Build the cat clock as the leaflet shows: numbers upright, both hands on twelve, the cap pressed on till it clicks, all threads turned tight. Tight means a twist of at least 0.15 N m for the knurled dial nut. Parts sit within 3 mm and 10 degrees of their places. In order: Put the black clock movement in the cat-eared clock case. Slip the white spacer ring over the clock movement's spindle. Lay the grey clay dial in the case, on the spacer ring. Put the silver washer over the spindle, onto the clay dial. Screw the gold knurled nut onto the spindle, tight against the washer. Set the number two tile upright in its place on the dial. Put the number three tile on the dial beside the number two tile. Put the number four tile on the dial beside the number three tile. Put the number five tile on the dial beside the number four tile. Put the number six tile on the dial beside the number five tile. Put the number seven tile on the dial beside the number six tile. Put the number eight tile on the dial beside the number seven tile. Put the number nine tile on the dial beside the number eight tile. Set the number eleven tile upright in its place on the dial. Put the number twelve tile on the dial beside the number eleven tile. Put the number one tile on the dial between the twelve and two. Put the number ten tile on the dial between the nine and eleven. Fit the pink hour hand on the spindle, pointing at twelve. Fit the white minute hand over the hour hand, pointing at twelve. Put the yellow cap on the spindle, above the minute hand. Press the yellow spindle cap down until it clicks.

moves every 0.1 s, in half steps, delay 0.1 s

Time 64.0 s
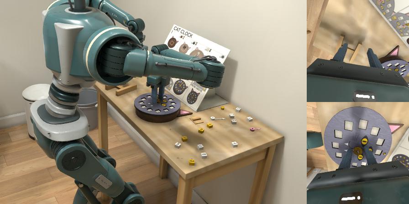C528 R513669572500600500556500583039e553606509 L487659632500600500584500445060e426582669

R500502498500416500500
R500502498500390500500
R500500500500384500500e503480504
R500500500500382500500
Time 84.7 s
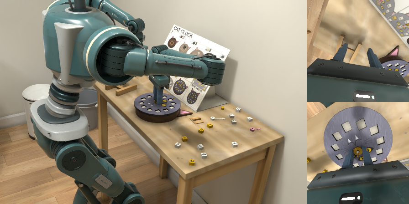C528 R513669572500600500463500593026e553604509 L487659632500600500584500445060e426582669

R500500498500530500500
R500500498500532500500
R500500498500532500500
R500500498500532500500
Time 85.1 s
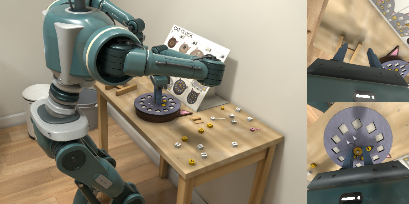C528 R513669572500600500480500598026e553605509 L487659632500600500584500445060e426582669

R500500498500524500500
hold
hold
R502500498498504500511
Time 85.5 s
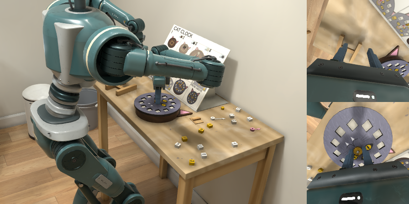C528 R513669572500600500494500600026e553606509 L487659632500600500584500445060e426582669

hold
R500500498500502500500
hold
R500500500
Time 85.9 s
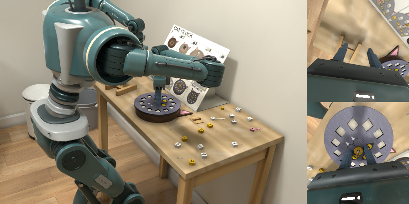C528 R513669572500600500495500600037e553606509 L487659632500600500584500445060e426582669

R510488498
R522474496
R553476487500498500500
R585488479500498500494
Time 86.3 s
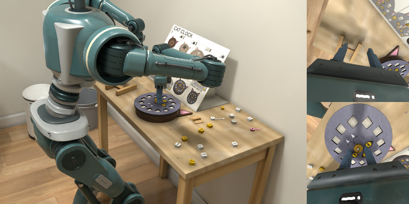C528 R515667572500600500495500600037e554604507 L487659632500600500584500445060e426582669

R609500474500496500500
R617508474500496500500
R617514472500494500500e502486447
R617514472500494500500
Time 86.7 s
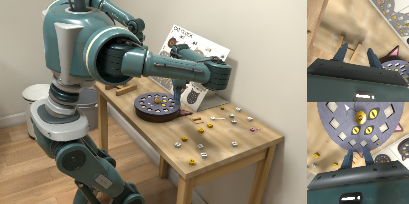C528 R536666567500600500492500600031e555602495 L487659632500600500584500445060e426582669

R617512472500494500500
R617512472502494500500
R617514472502494498500
R617512472500494498500
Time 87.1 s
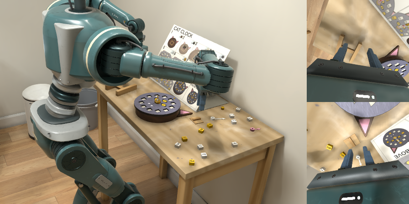C528 R560669561499600500488500599031e555600487 L487659632500600500584500445060e426582669

R613512475
R607512476502496498500
R586510481502496498500
R560506486
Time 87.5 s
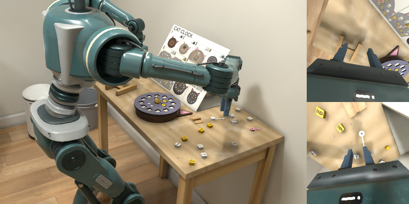C528 R584672556500600500485500599031e555601488 L487659632500600500584500445060e426582669

R532504496
hold
R500500500
R498498500500500500500
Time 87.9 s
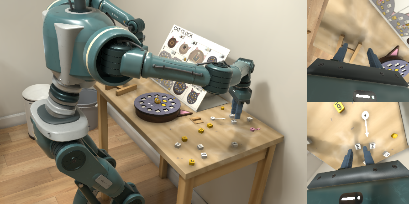C528 R593673554500600500484500599031e555602491 L487659632500600500584500445060e426582669

R500500500
hold
hold
hold
R500518500
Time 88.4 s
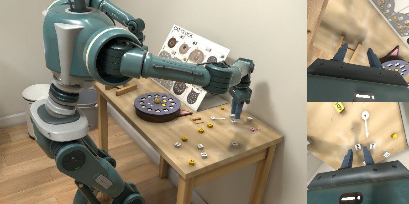C528 R593673554500600500484500599031e555602490 L487659632500600500584500445060e426582669

R500536500500498500500
R500538500
R500528500
R500516500
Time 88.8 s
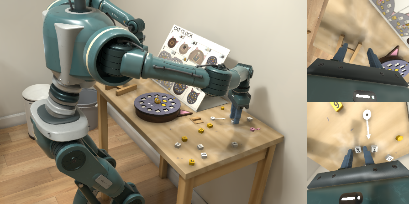C528 R593679554500600500483500599031e554605492 L487659632500600500584500445060e426582669

hold
hold
R500498500500500500479
hold
hold
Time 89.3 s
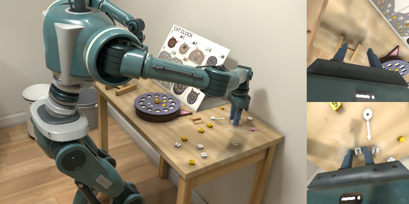C528 R593681554500600500483500599031e554606492 L487659632500600500584500445060e426582669

hold
hold
hold
hold
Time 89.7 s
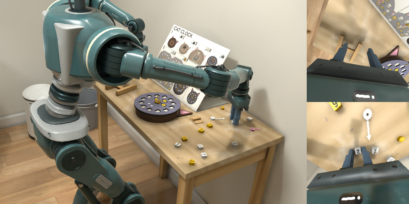C528 R593680554500600500483500599020e554606492 L487659632500600500584500445060e426582669

hold
hold
R500500500500500500493
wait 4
R490486502
R472472504500496500500
